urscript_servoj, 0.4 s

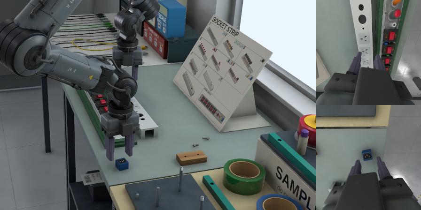R joints -50 17 -29 116 27 -63 87, 65 -170 40, 0 0 -100, -99 -17 0, 48. L joints 53 34 -113 121 -64 -49 68, 179 141 107, 0 0 -100, -98 22 0, 41. Torso joints 638. Base. Camera -280 -1317 786, 33 83 -44, 94 -34 5
servoj([-0.8776, 0.2961, -0.5047, 2.0297, 0.4676, -1.0927, 1.5200]) # right
rq_move(126) # right
servoj([0.9196, 0.6008, -1.9746, 2.1040, -1.1191, -0.8471, 1.1924]) # left
rq_move(145) # left
set_torso([0.638])
set_base([0.000, 0.000, 0.0000])

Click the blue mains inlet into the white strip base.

servoj([-0.8608, 0.2508, -0.4576, 1.9453, 0.3839, -1.0435, 1.5456]) # right
servoj([0.9193, 0.5997, -1.9750, 2.1039, -1.1194, -0.8491, 1.1935]) # left
set_base([0.000, 0.000, 0.0002])
